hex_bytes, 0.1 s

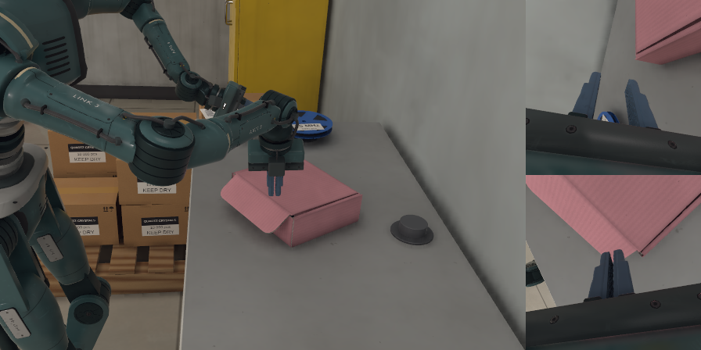R 56 605 1050, 4 97 24, 100 -5 4, 4. L 31 584 1367, 93 37 -9, -37 93 -6, 32. Base. Camera 743, 3 48 88, 100 -5 0

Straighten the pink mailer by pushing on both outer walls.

7548A178A7F38FA845FFF800800800800800800B4B800800800
